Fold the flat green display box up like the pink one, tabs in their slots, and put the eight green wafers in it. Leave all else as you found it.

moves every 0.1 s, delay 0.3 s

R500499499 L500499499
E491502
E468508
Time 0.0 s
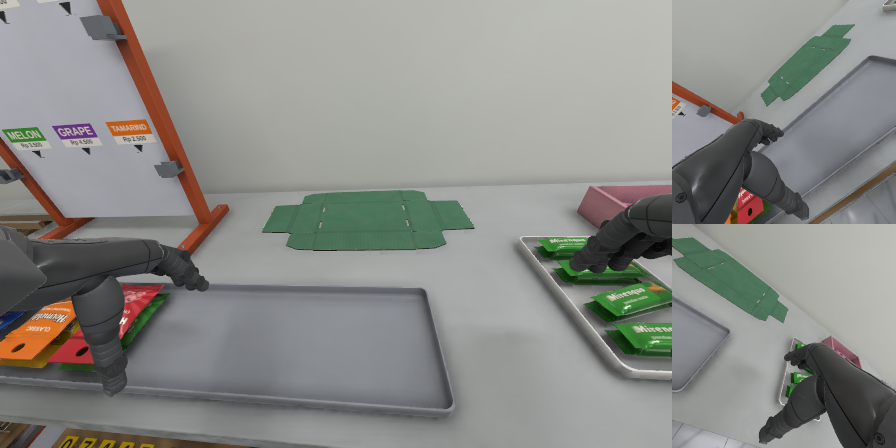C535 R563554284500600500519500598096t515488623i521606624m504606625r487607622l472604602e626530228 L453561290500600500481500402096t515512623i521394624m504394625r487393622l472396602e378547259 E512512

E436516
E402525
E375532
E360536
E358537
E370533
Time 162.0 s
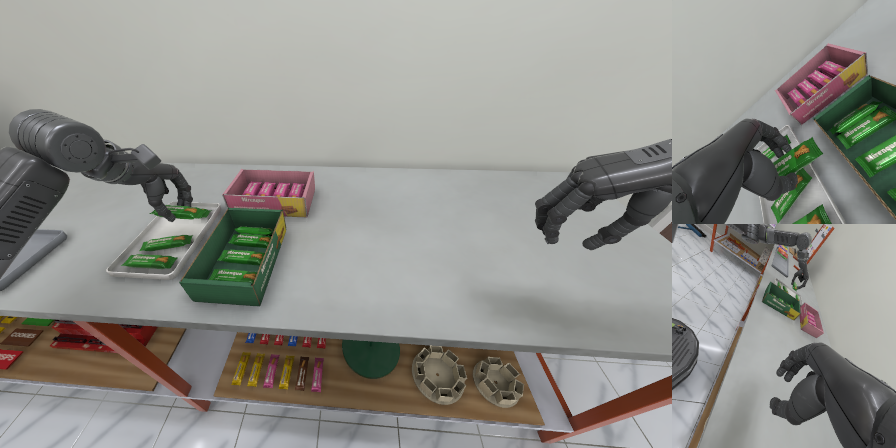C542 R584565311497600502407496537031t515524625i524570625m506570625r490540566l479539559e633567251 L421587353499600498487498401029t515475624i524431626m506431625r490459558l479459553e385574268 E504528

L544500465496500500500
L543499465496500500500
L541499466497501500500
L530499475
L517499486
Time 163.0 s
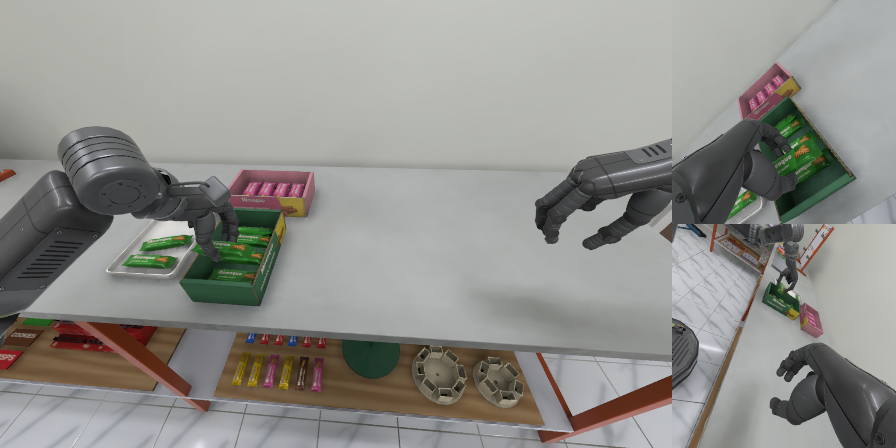C542 R584565311497600502407496537031t515524625i524570625m506570625r490540566l479539559e633567251 L451588329498600491486491401029t515475625i524431626m506431625r490458557l478459552e390576274 E504528

L499513499e496503495
L499527499500499500500e493509490
L499538499
L499535500
L499527499
L499517499
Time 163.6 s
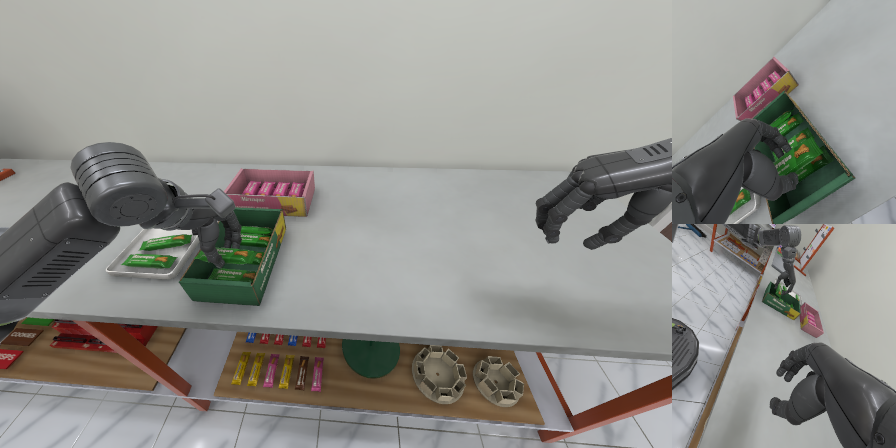C543 R584565311497600502407496537031t515524625i524570625m506570625r490540566l479539559e633567251 L451594329498600491487491401029t515475625i524431626m506431625r490458557l478459552e388577272 E504528

L500508499
hold
L500500499
hold
hold
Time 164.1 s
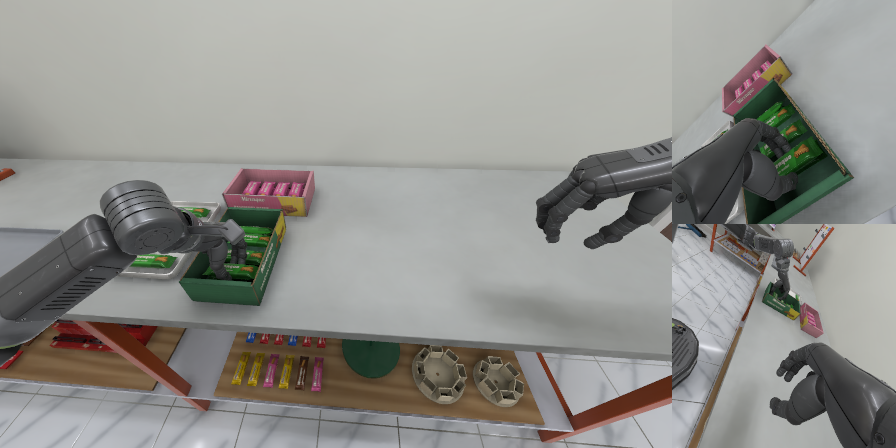C542 R584565311497600502407496537031t515524625i524570625m506570625r490540566l479539559e633567251 L451604329498600491487491401029t515475625i524431626m506431625r490458557l478459552e387582268 E504528

L499498499t500495499i500503499m500501499
L499497499t500498500i500501500m500501500
L500496499t500501500i500499500m500499500
L500493500t500501500i500499500m500499500
L500484499t500502500i500498500m500498500
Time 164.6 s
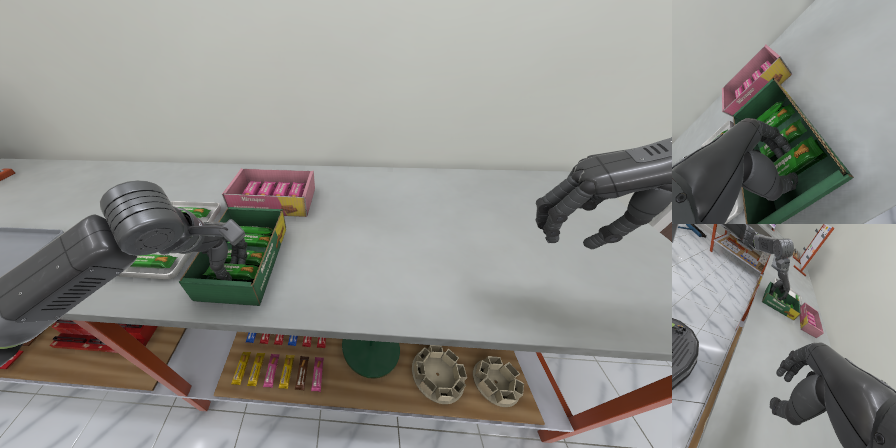C543 R584565311497600502407496537031t515524625i524570625m506570625r490540566l479539559e633567251 L451604329498600491487491401029t515476625i524431626m506431625r490458557l478459552e387582268 E504528

L499473500t500502500i500497500m500497500
L496460501t500503500
L490454505501498500500t500502500r500500503l500500502
L474464512502495500500r500500504l500500503
L459481519503493500500r500501503l500501504
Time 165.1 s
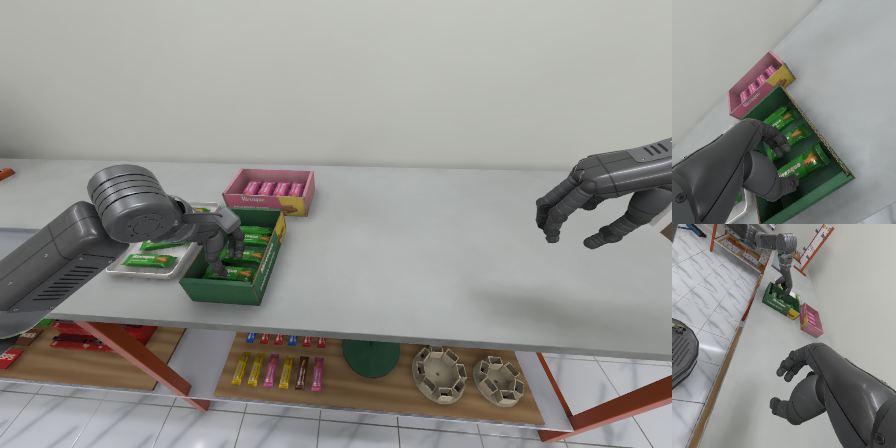C543 R584565311497600502407496537031t515524625i524570625m506570625r490540566l479539559e633567251 L450595329498600491487491401036t515478625i524428626m506428625r490458557l478459552e388578271 E504528

L449494524503491500500r500500502l500500503
L447498526504491500500t500499500r500500502l500500502
L448500526504491500500r500500502l500500502e487494484
L448500525504491500500r500500502
L449500525505491500500r500500502
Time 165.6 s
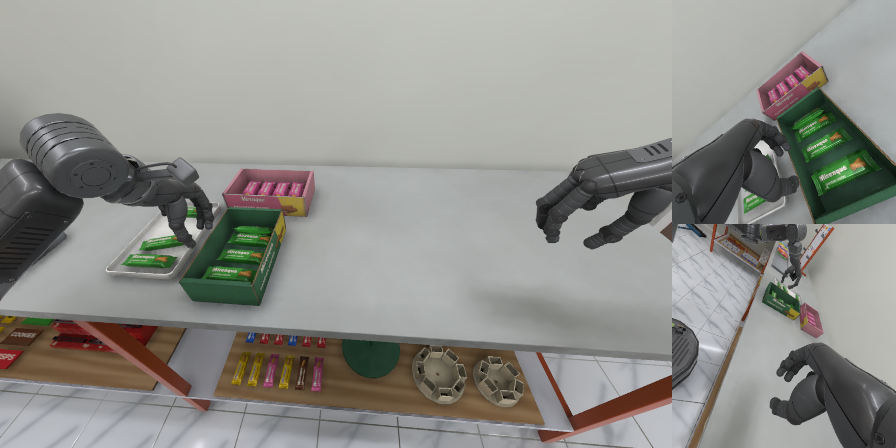C542 R584565311497600502407496537031t515524625i524570625m506570625r490540566l479539559e633567251 L432585339499600495498495400037t515479625i524427626m506427625r490458562l478459557e384574267 E504528

L450504524505491500500
L456517521504492501500r500501501l501501501
L464528517503493501500r500501501
L477528511
L489516505r500501501
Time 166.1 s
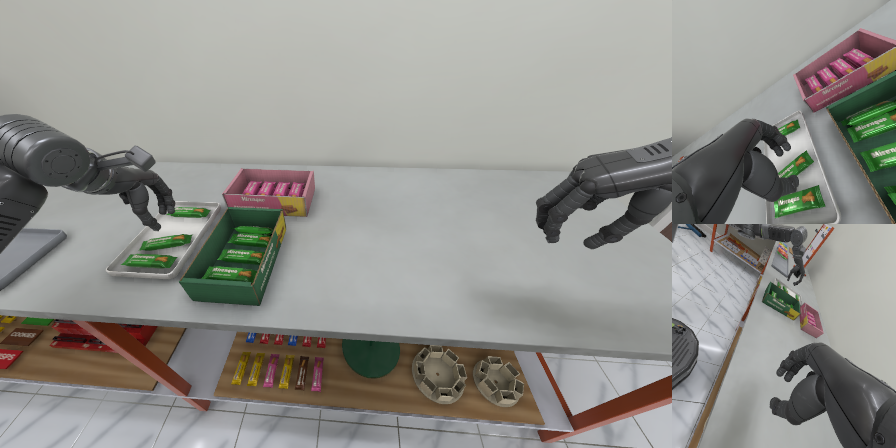C542 R584565311497600502407496537031t515524625i524570625m506570625r490540566l479539559e633567251 L408588351500600502513502401036t515479625i524427626m506427625r490458564l478460558e380572262 E504528

L497505501
hold
hold
L500513499t500502500i500499500m500498500
L500526499
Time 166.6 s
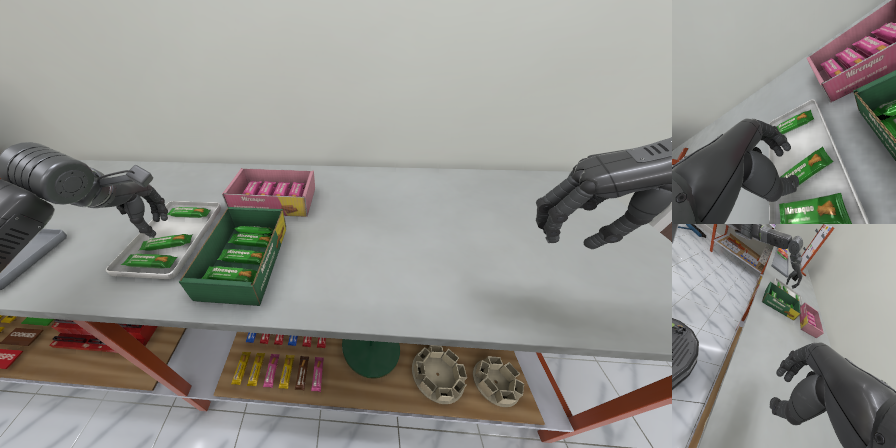C543 R584565311497600502407496537031t515524625i524570625m506570625r490540566l479539559e633567251 L402596354499600503516503401036t515479625i524427626m506427625r490460566l479461559e379575259 E504528

L500530499i500499500
L500523499
L500515499
L500510499
L500504499
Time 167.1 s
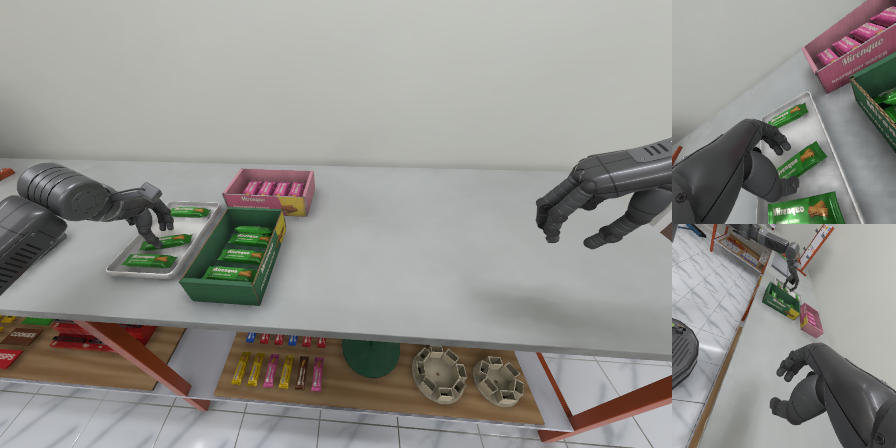C543 R584565311497600502407496537031t515524625i524570625m506570625r490540566l479539559e633567251 L402606354499600503516503401039t515480625i524426626m507425625r490460566l479461559e379577257 E504528

hold
hold
Lt500494500i500506500m500505500
hold
Lt500494500i500506500m500505500
Lt500493500i500506500m500505500
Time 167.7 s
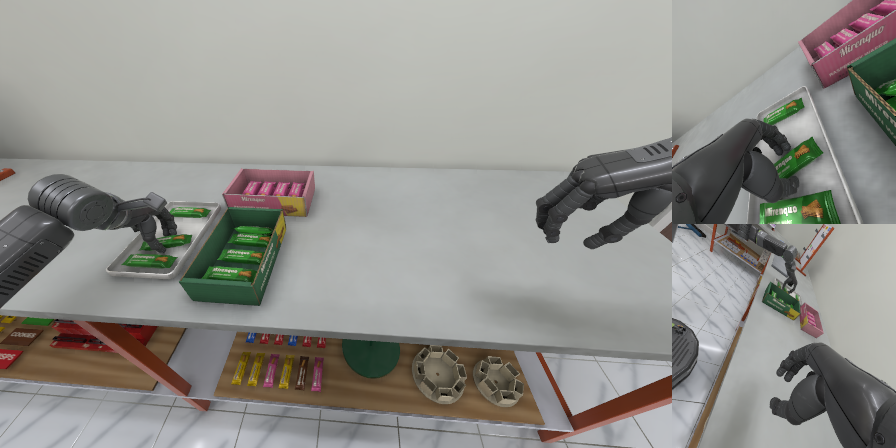C542 R584565311497600502407496537031t515524625i524570625m506570625r490540566l479539559e633567251 L402609355499600503516503401038t515480625i524427626m507426625r490460566l479461559e379578257 E504528

Lt500496500i500502500m500505500
Lt500498499m500506500
Lt500494498i499504499m500501499
Lt501489498i499506499m500502499r500500499l500500499
Lt501486498i499506499r500500497l500500497
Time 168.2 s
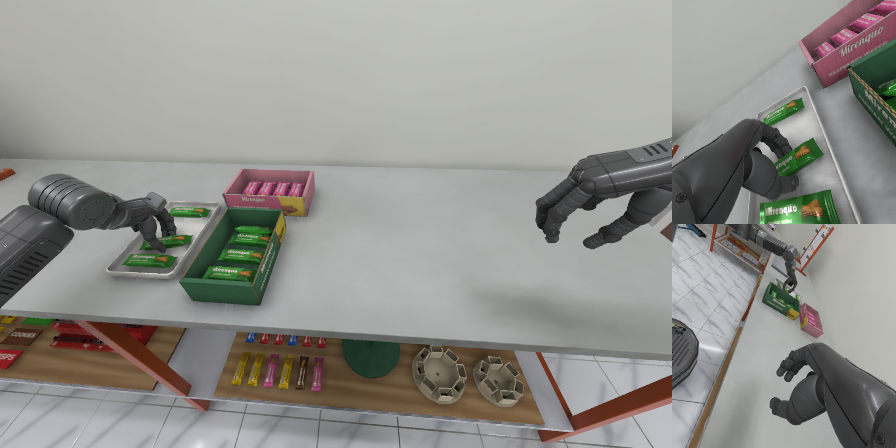C542 R584565311497600502407496537031t515524625i524570625m506570625r490540566l479539559e633567251 L402609355499600503516503401030t515478625i524433626m507434626r490460566l479461559e379578257 E504528

Lt501488498m500503499l501500497
L500497499r500500497
L500491499t501489498r500500497l501499498
L500477500
L501460499501501500500r500500497l500500498
L508450497501503500500r500499497l500500498e502485511
L519451494501505500500
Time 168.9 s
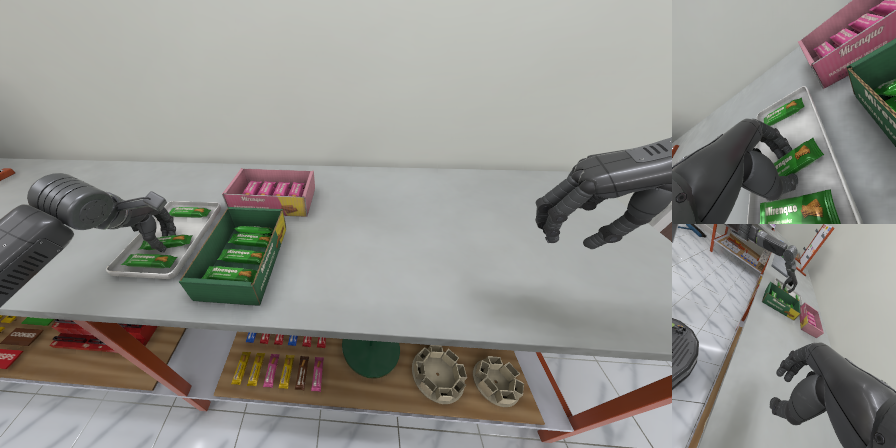C543 R584565311497600502407496537031t515524625i524570625m506570625r490540566l479539559e633567251 L402607354499600503516503401028t515477625i524433626m507433626r490460561l479460555e379577257 E504528

L532464492500507500500
L545480489500508500500r500499499l500499499
L552493487500509500500
L555499485500509500500
L555499485500509499500
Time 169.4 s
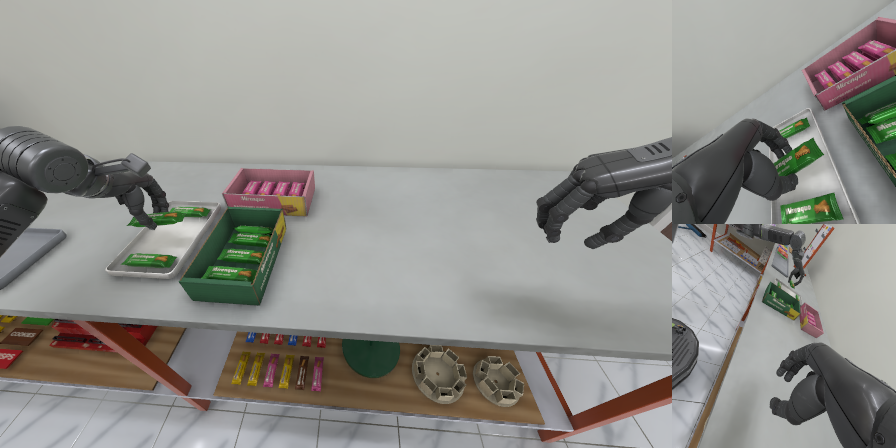C543 R584564311497600502407496537031t515524625i524570625m506570625r490540566l479539559e633567251 L408588353499600504510504401028t515477625i524433626m507433626r490459558l479460553e380573261 E504528

L555499486500509499500
L554499486501509500500
L554500486501508500500e518504519
L545499488500507500500
L529499492500505499500
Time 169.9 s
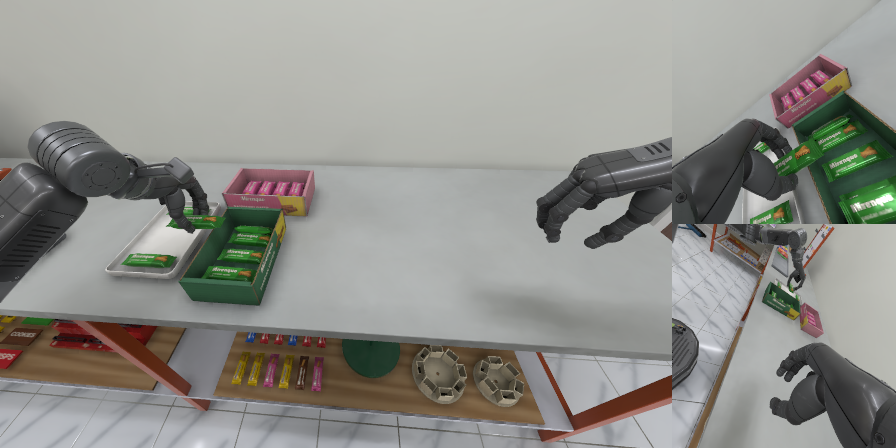C543 R584564311497600502407496537031t515524625i524570625m506570625r490540566l479539559e633566251 L436587346500600504494504400028t515477625i524433626m507433626r490458558l478459552e387576270 E504528

L512500496
L503500498
hold
hold
hold
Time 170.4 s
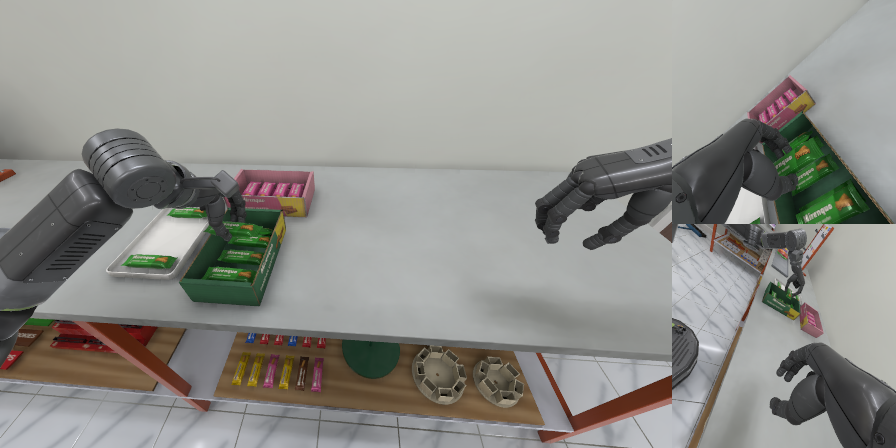C542 R584565311497600502407496537031t515524625i524570625m506570625r490540566l479539559e633567251 L452588343501600505486505401028t515477625i524433626m507433626r490458558l478459552e391577275 E504528

hold
hold
L499499500
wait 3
L499513499
L499528499500499500500
L499538499
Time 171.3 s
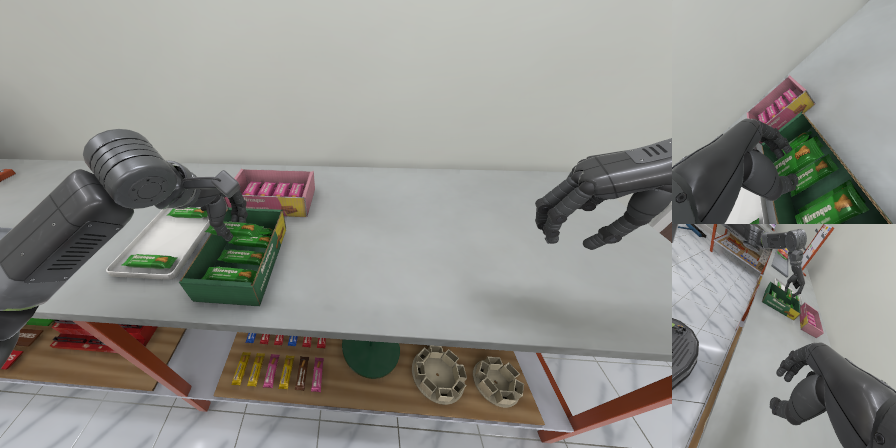C542 R584565311497600502407496537031t515524625i524570625m506570625r490540566l479539559e633567251 L452588343501600505486505401028t515477625i524433626m507433626r490458558l478459552e391577275 E504528

L499536500
L499528499
L500518499t502490498m499504498r499499499
L500507499
L500502499
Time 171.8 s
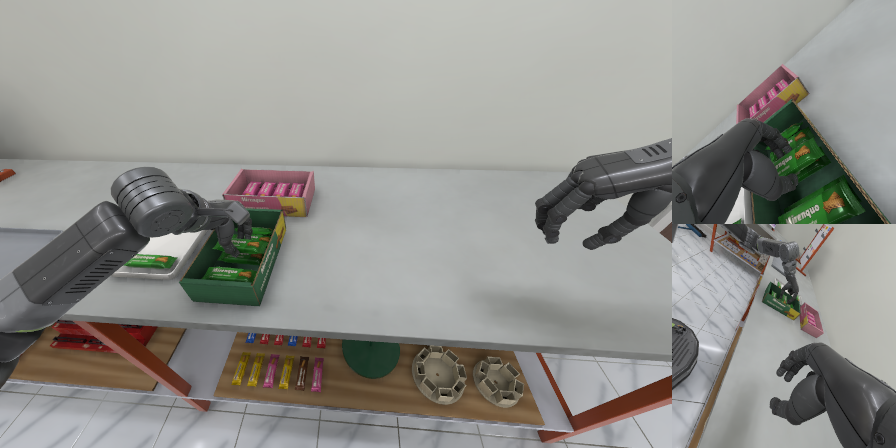C542 R584565311497600502407496537031t515524625i524570625m506570625r490540566l479539559e633567251 L452603343501600505487505401028t515477625i524433626m507433626r490458558l478459552e390584270 E504528

hold
hold
L500498499t501495499i500503499m500502499
L500497499t500501500i500501500m500501500
L500496499i500499500m500499500
L499493499t500501500i500498500m500498500
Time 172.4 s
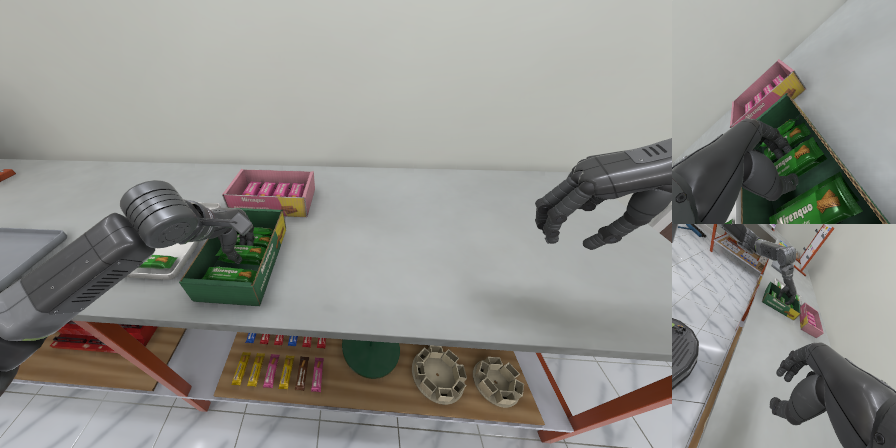C542 R584565311497600502407496537031t515524625i524570625m506570625r490540566l479539559e633567251 L452605343501600505487505401029t515477625i524433626m506433625r490458557l478459552e390585270 E504528

L499484499t500501500i500497500m500497500
L499473499t500503500i500497500m500497500
L497460500i500495500m500497500r500501501l500500501
L490454499t500501499i500496499r500502503l500500503
L474464499t500499499i500498499m500498500r501503504l501502505
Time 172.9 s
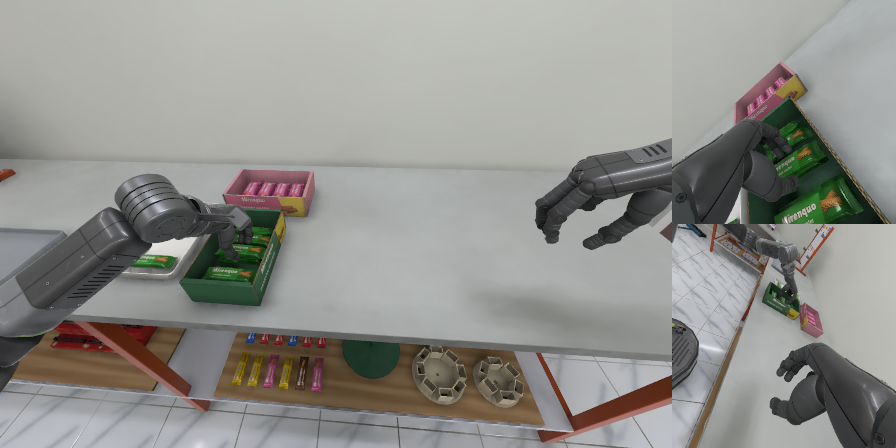C542 R584565311497600502407496537031t515524625i524570625m506570625r490540566l479539559e633567251 L452599343501600505487505401034t515479625i524430626m506430625r490458557l478459552e390583271 E504528

L457480497r500501506e479484481
L446493497t500499500i500501500l500501502e472489469
L443497497499500500500r500499503l500500502e473489467
L443499497r500500502
L444499497r500500502
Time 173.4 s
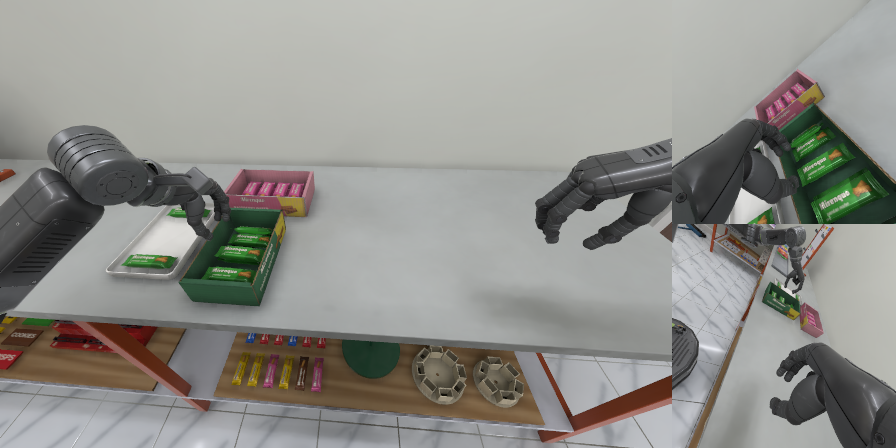C542 R584565311496600502407496537031t515524625i524570625m506570625r490540566l479539559e633567251 L438586342501600505487505401037t515480624i524427625m506427625r490460563l479461557e384575267 E504528

L444500497l500500501
L445504497
L452517497
L462529498
L476527498
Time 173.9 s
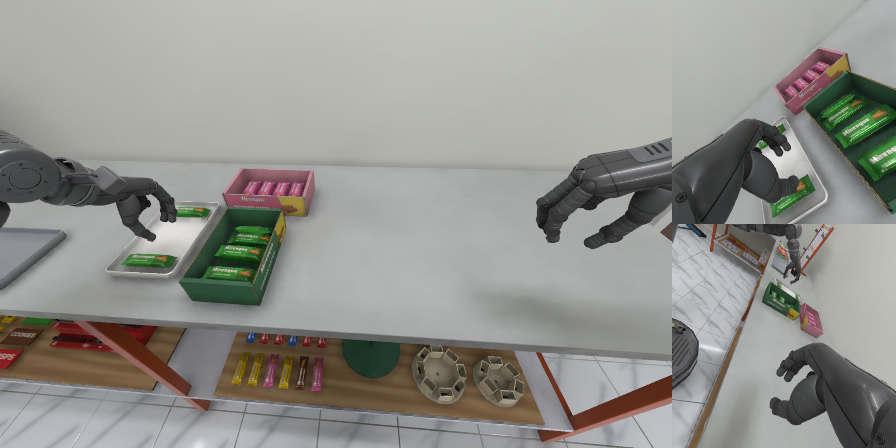C543 R584564311497600502407496537031t515524625i524570625m506570625r490540566l479539559e633567251 L411586341501600504487504401037t515479624i524427625m506427625r490460566l478461559e374570251 E504528

L489516499
L497505499500499501500
L500501499
hold
hold
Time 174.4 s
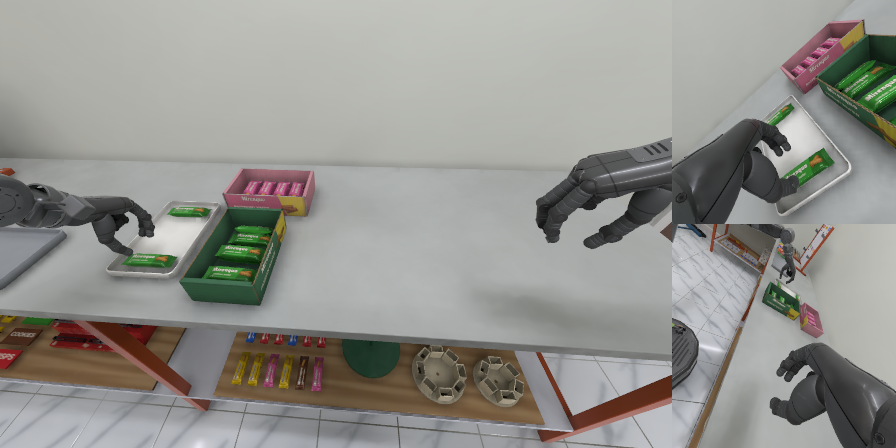C543 R584565311497600502407496537031t515524625i524570625m506570625r490540566l479539559e633567251 L400596341500600504487504401037t515479624i524427625m506427625r490460566l478461559e371568243 E504528

hold
hold
L502498499
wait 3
L501513499t500501500i500499500m500499500
L501526500
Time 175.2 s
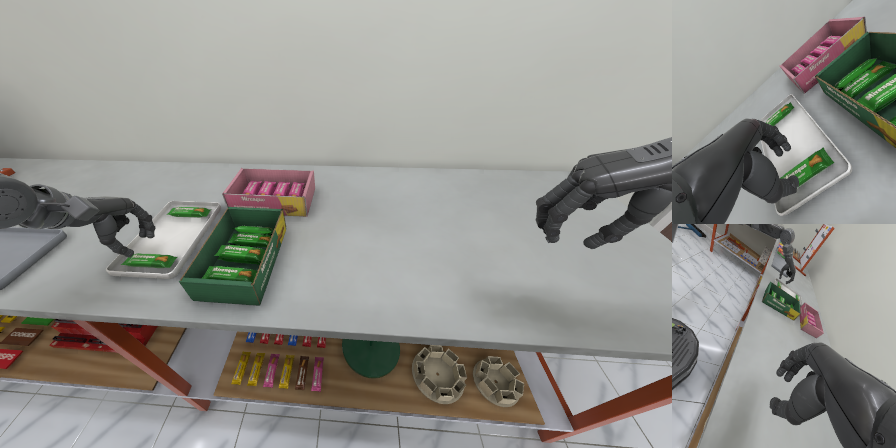C543 R584565311497600502407496537031t515524625i524570625m506570625r490540566l479539559e633567251 L400596341500600503487503401037t515479624i524427625m506427625r490460566l478461559e371568243 E504528

L501529500
L500519501500501500500
L501512502
L501508503
L501507502
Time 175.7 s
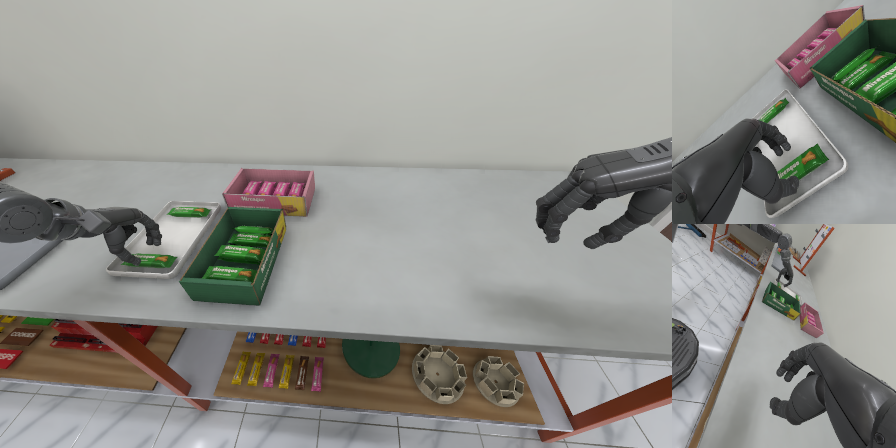C543 R584565311497600502407496537031t515524625i524570625m506570625r490540566l479539559e633567251 L400605341500600503487503401038t515480624i524427625m506426625r490460566l478461559e371570242 E504528

L501506501
hold
hold
L500500500t500497500i500503500m500503500
Lt501495500i500505500m500505500
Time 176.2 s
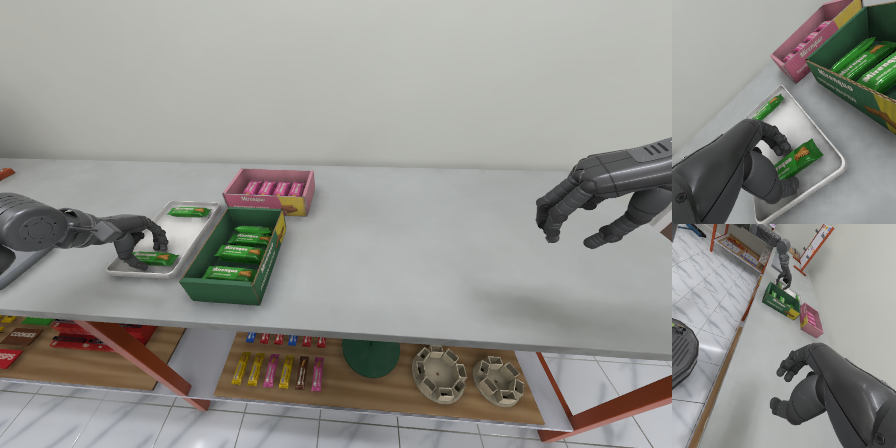C543 R584565311497600502407496537031t515524625i524570625m506570625r490540566l479539559e633567251 L400608342500600503486503401039t515481624i524427625m506426625r490460566l478461559e372571243 E504528

Li500505500
Lt500494500i500505500m500505500
Li500505500m500505500
Lt500494500i500506500m500505500
L500500499t500499500i499500500m500505500
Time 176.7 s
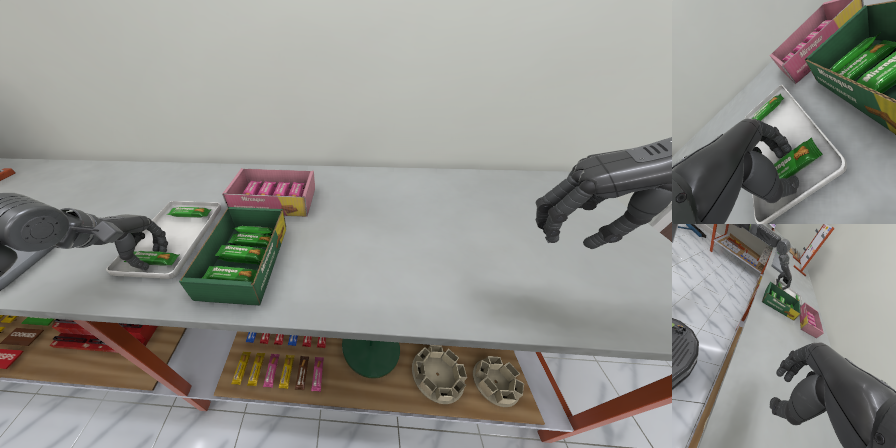C542 R584565311497600502407496537031t515524625i524570625m506570625r490540566l479539559e633567251 L400608342500600503486503401032t515479625i524432626m506432625r490460566l478461559e372571244 E504528

Lt501494499i499502499m500501499l501500500
Lt501490498i499504499m500502499r500500497l501500498
Li500504499
L500499499t501490498i500505499m500504499r500500497l501500497
L500494500r500500497
L500486500l500500498
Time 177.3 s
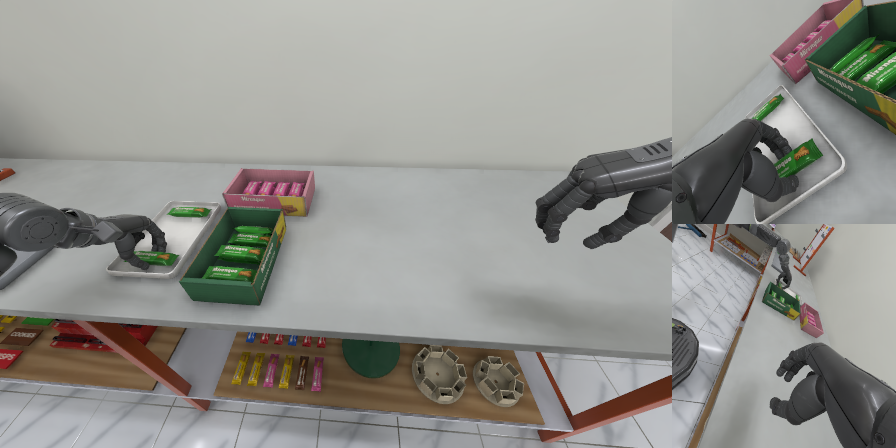C542 R584565311497600502407496537031t515524625i524570625m506570625r490540566l479539559e633567251 L400608342500600503486503401029t515478625i524434626m506434625r490460564l479460558e372571243 E504528

L501468500
L503453498r500500497l500500498
L514448495500500500500e504493514
L526457492499500500500
L540473489r500499499l500499498
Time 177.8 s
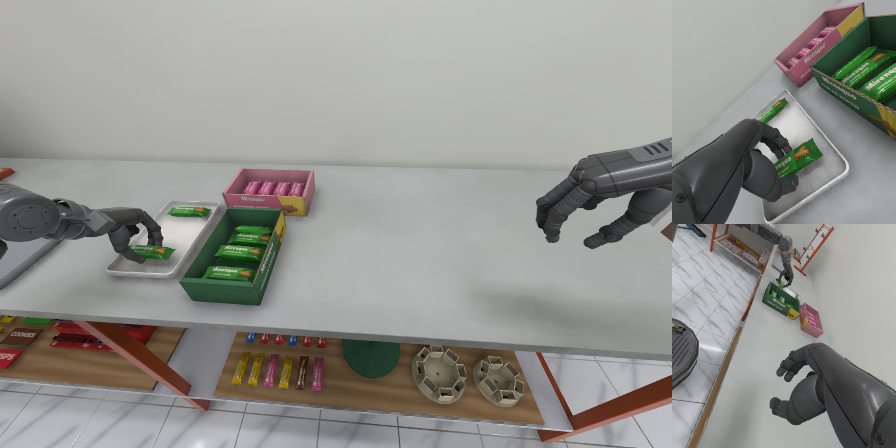C543 R584564311497600502407496537031t515524625i524570625m506570625r490540566l479539559e633567251 L401598342500600503487503401028t515478625i524434626m506434626r490460561l479460555e372570245 E504528

L550488486499500500500
L555497484
L555499484499500500500r500499499
L555499484499501500500
L555499484498501500500
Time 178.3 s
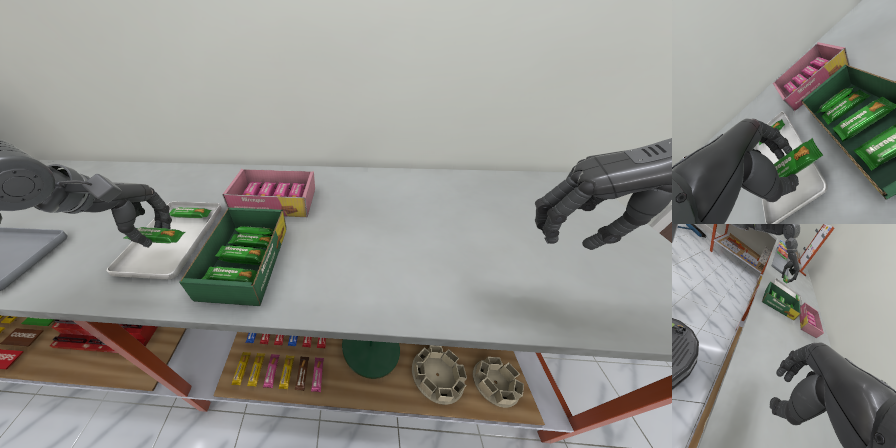C542 R584565311497600502407496537031t515524625i524570625m506570625r490540566l479539559e633567251 L420587337500600502487502401028t515478624i524434626m506434626r490459558l478459552e375571253 E504528

L555500484
L551499486
L537499489
L521499493
L507499497
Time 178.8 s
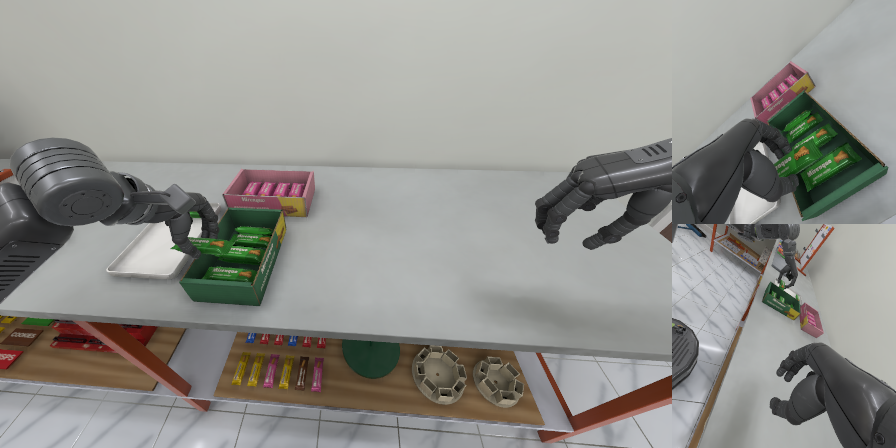C542 R584565311497600502407496537031t515524625i524570625m506570625r490540566l479539559e633567251 L443588331500600500486500401028t515478624i524434626m506434626r490459558l478459552e382575264 E504528

hold
hold
hold
hold
hold
hold
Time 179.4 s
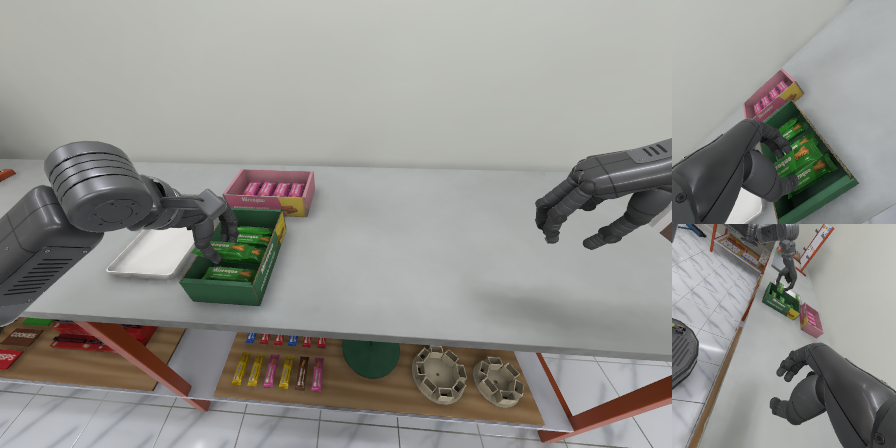C542 R584565311497600502407496537031t515524625i524570625m506570625r490540566l479539559e633567251 L451587329500600500486500401028t515478624i524434626m506434626r490459558l478459552e387577270 E504528

L499500499
Le498497499
L499499499
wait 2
L499509500
L498519500500499500500
L498527500
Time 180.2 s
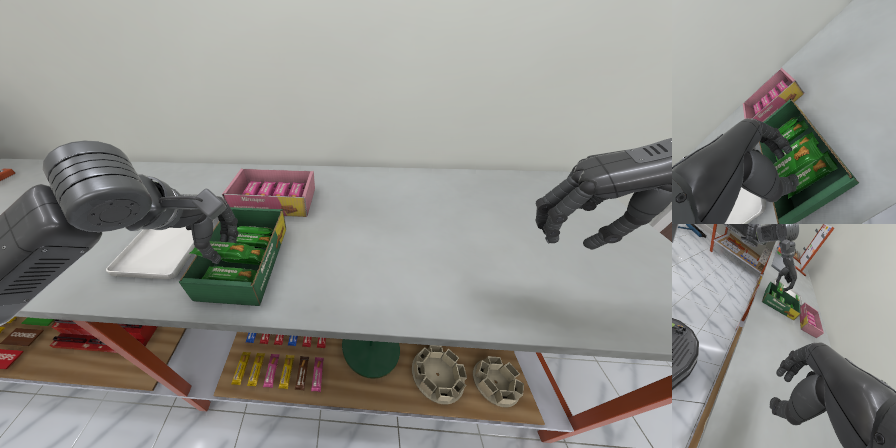C542 R584565311497600502407496537031t515524625i524570625m506570625r490540566l479539559e633567251 L451587329500600500486500401028t515478624i524434626m506434626r490459558l478459552e387576270 E504528

L499525499
L500521499
L500515499
hold
L499502499
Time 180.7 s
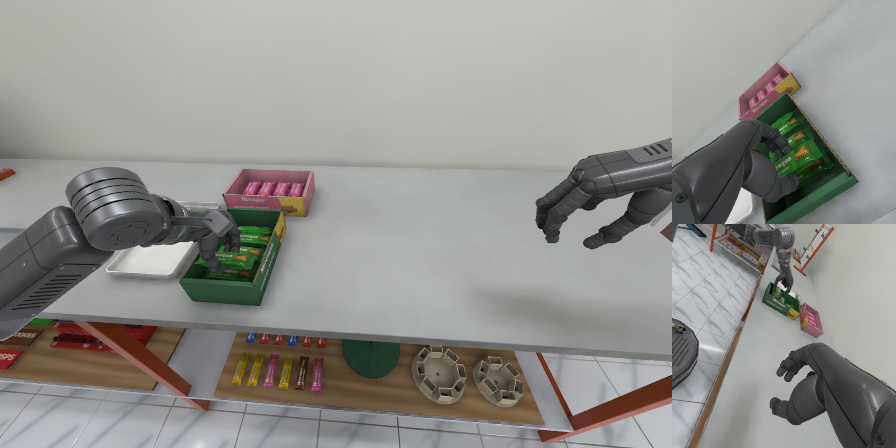C542 R584565311497600502407496537031t515524625i524570625m506570625r490540566l479539559e633567251 L451597329500600500487500401028t515478624i524434626m506434626r490459558l478459552e385580266 E504528

hold
hold
L500499499
Lt500496499i500502499m500502499
L500497499t500501500i500501500m500501500
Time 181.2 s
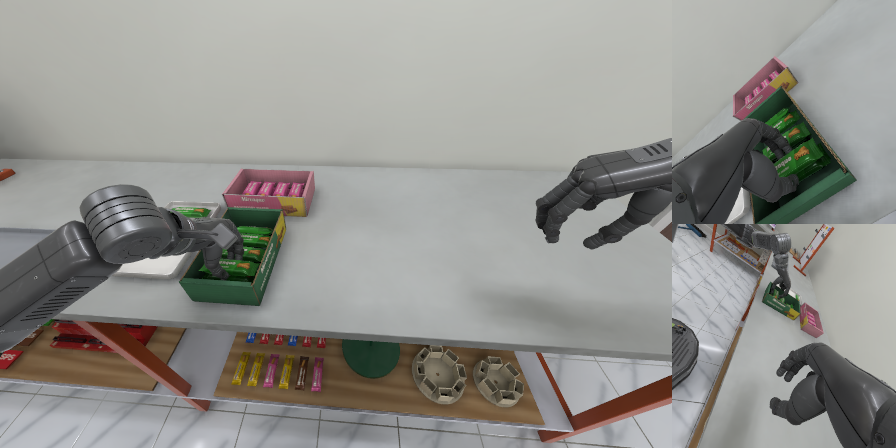C542 R584565311497600502407496537031t515524625i524570625m506570625r490540566l479539559e633567251 L450600329500600500487500401028t515478624i524434626m506434626r490459558l478459552e385581265 E504528

L500496499i500499500m500499500
L500495500t500501500i500498500m500498500
L500490500t500501500i500497500m500497500
L500479499t500503500i500497500m500497500
L496469504t500502500i500495500m500495500r500500502l500500501
L488464512t500499500r500501504l500501504
L478470524l500501503
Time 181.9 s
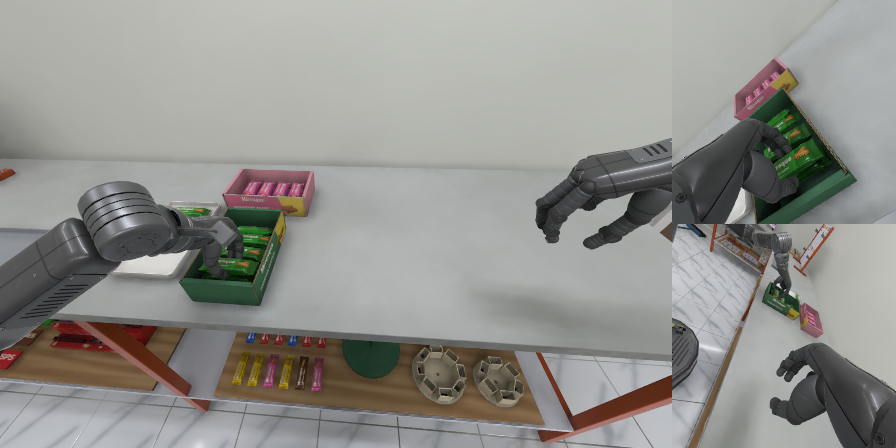C542 R584565311497600502407496537031t515524625i524570625m506570625r490540566l479539559e633567251 L451598329500600500487500401033t515480625i524431626m506432626r490459558l478459552e385579267 E504528

L469482534
L463494541501500500500r500500502l501501503
L461499544t500499500r500500502
L461500544
L461499544502500500500r500500502l500500502
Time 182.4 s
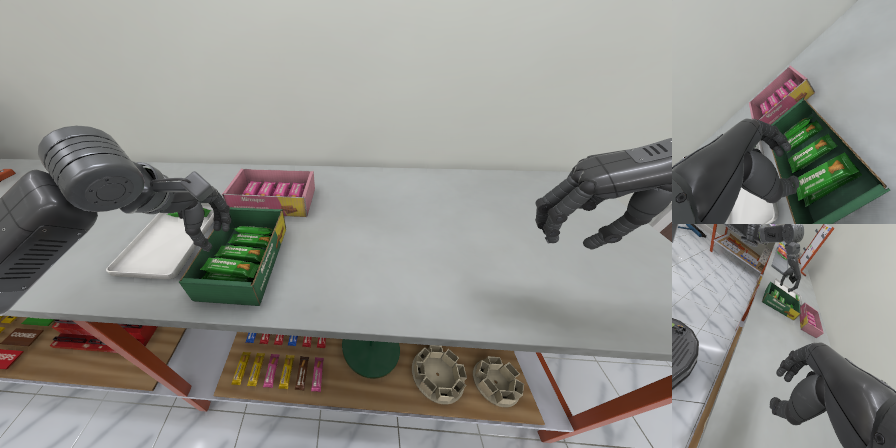C542 R584565311497600502407496537031t515524625i524570625m506570625r490540566l479539559e633567251 L442586339500600500487500401037t515480625i524427626m506427626r490460562l478460555e386575270 E504528

L460499544r500500502
L461499543
L461500544r500500502
L462502544502500500500
L464511541
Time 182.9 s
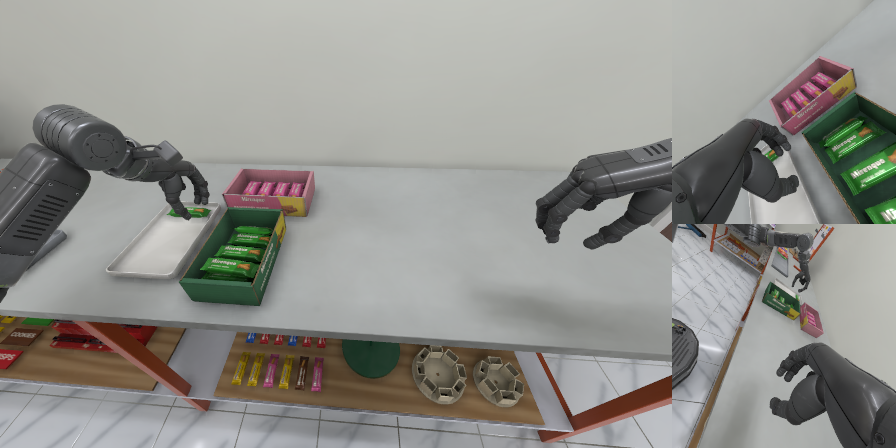C542 R584565311497600502407496537031t515524625i524570625m506570625r490540566l479539559e633567251 L425586359500600501486501401037t515479625i524427626m506427626r490460565l479461559e389574273 E504528

L468525536
L476529526
L486522515
L494510506
L499502501
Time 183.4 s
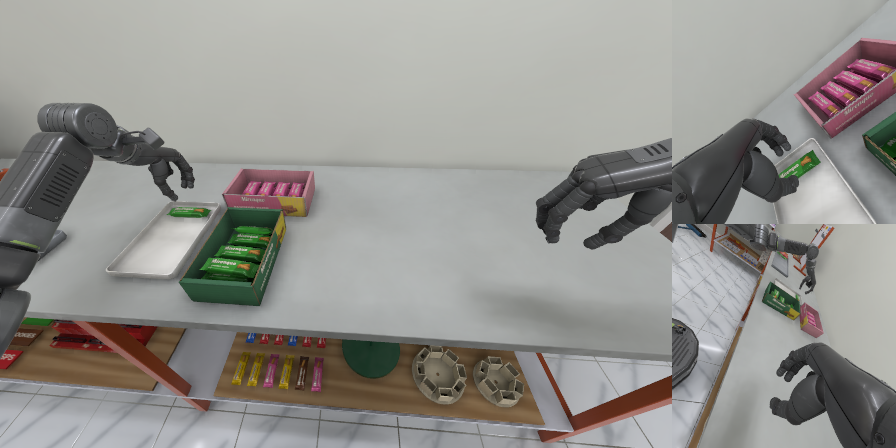C543 R584565311497600502407496537031t515524625i524570625m506570625r490540566l479539559e633567250 L406592380501600502486502401037t515479625i524427626m506427626r490460566l479461559e399571283 E504528

hold
hold
hold
hold
hold
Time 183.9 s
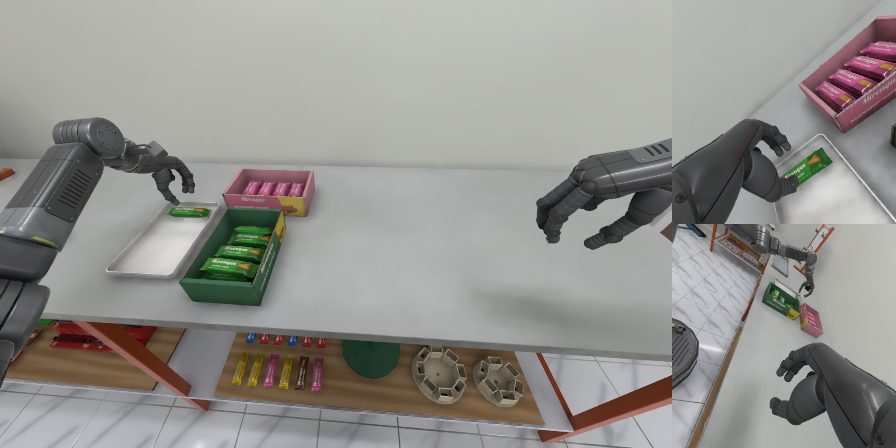C543 R584565311497600502407496537031t515524625i524570625m506570625r490540566l479539559e633567250 L403596383500600503486503401037t515479625i524427626m506427626r490460566l479461559e400571284 E504528

hold
L501499499
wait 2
L499513497501499500500t500501500i499499500m500499500
L498526496e494512492
L498529495
L499518497500500500500t500501500
L500511496
L500508495
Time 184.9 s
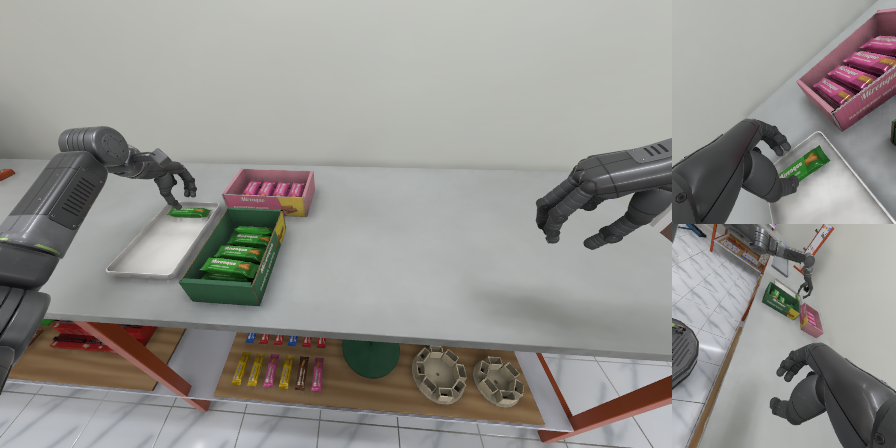C542 R584565311497600502407496537031t515524625i524570625m506570625r490540566l479539559e633567250 L403601383500600503487503401038t515479625i523426626m507427626r490460566l479461559e398574282 E504528

L500506495
L499505497
L500503498
hold
hold
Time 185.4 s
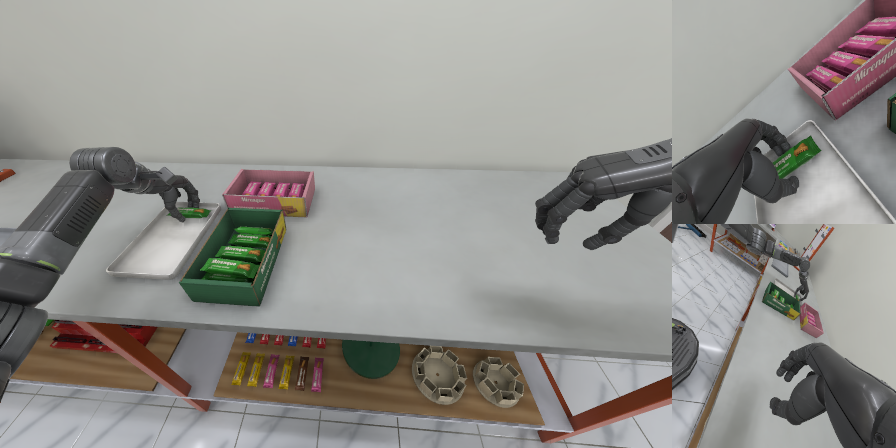C542 R584565311497600502407496537031t515524625i524570625m506570625r490540566l479539559e633567250 L403608381500600504487504401039t515480625i523426626m507427625r490460566l479461559e397577280 E504528

hold
Lt500494500i500506500m500505500
hold
Li500506500m500505500
Lt500498500m500505500
Lt500496499i500503499m500501499r500500499
